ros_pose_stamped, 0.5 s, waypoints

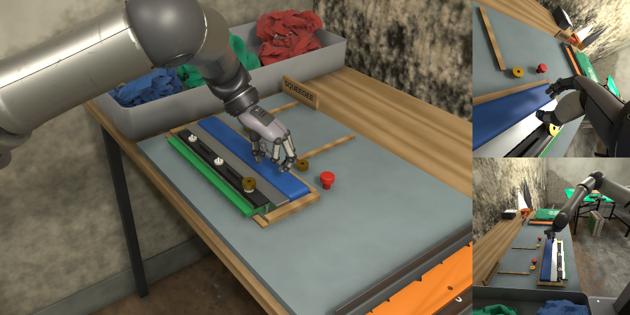R 526 -185 76, -1 0 -100, 45 -89 -1, 35, tips 13 15 104, 20 63 105, 6 64 105, -9 34 54. Base. Camera 85 -756 582, 44 69 -57, 83 -55 -3
pose: {position: {x: 0.5256, y: -0.1848, z: 0.0763}, orientation: {x: -0.973, y: -0.230, z: 0.004, w: 0.003}}
gripper: {position: 0.0352}
thumb: {thumb_x: 0.0130, thumb_y: 0.0154, thumb_z: 0.1040}
index: {index_x: 0.0203, index_y: 0.0625, index_z: 0.1047}
middle: {middle_x: 0.0055, middle_y: 0.0638, middle_z: 0.1049}
ring: {ring_x: -0.0085, ring_y: 0.0336, ring_z: 0.0537}
base: {forward: 0.0000, left: 0.0000, turn_left: 0.000}

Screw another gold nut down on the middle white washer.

pose: {position: {x: 0.6049, y: -0.1785, z: 0.0684}, orientation: {x: -0.832, y: -0.554, z: 0.000, w: 0.002}}
gripper: {position: 0.0348}
thumb: {thumb_x: 0.0130, thumb_y: 0.0158, thumb_z: 0.1040}
index: {index_x: 0.0202, index_y: 0.0627, index_z: 0.1047}
middle: {middle_x: 0.0054, middle_y: 0.0635, middle_z: 0.1048}
ring: {ring_x: -0.0085, ring_y: 0.0336, ring_z: 0.0552}
base: {forward: -0.0001, left: 0.0001, turn_left: 0.000}
